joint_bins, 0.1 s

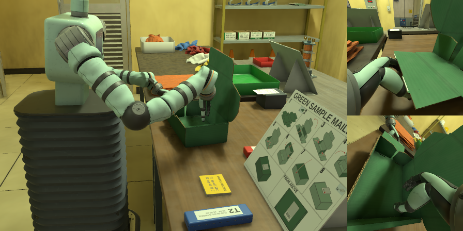R joints 41 36 -25 95 97 -91 -6, 502 -127 100, 0 2 -100, 31 95 2, 43, tips 12 11 104, 17 67 105, 4 67 105. L joints -6 42 -16 118 45 -39 68, 403 216 17, 18 -68 -71, -97 -26 0, 62, tips 13 -3 105, 18 -77 105, 4 -78 105. Torso joints 254. Base. Camera 298 -1348 564, 6 93 -35, 100 -7 0

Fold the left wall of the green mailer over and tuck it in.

127 124 123 133 109 131 151 139 128 128 128 128 128 128 128 128 128 128 128 128 128 128 128 128 193 128 128 128 128 128 128 128 128 128 128 128 128 128
